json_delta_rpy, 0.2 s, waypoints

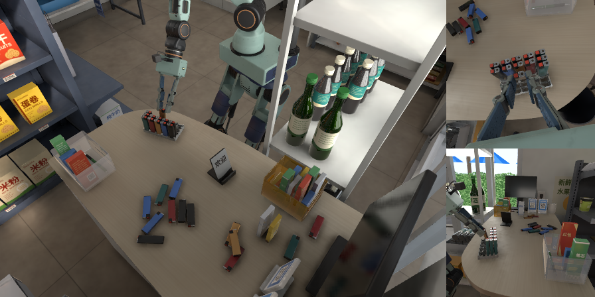R 476 4 98, 56 29 -78, 44 -90 -2, 22. Base. Camera 874 769 866, -43 -47 -77, -74 67 0

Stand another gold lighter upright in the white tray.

{"arm": {"position": {"x": 0.0, "y": 0.1, "z": -1.2}, "rotation": {"roll": 0.1, "pitch": 0.0, "yaw": 0.1}, "grip": 0.10}}
